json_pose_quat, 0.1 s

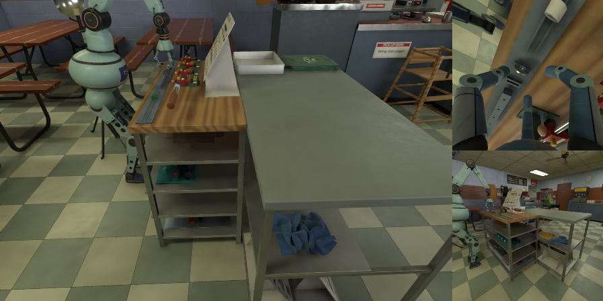R 358 -66 885, 0 0 -100, 100 0 0, 68, tips 0 -42 147, 36 21 147, -36 21 147. Base. Camera 662 -1657 1332, 3 83 -56, 100 -3 0
{"arm": {"position": [0.358, -0.066, 0.885], "rotation": [0.002, -0.708, -0.706, 0.000], "gripper": 0.068, "thumb": [0.000, -0.042, 0.147], "index": [0.036, 0.021, 0.147], "middle": [-0.036, 0.021, 0.147]}, "base": [0.000, 0.000, 0.000]}

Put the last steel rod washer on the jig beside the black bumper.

{"arm": {"position": [0.358, -0.066, 0.876]}}
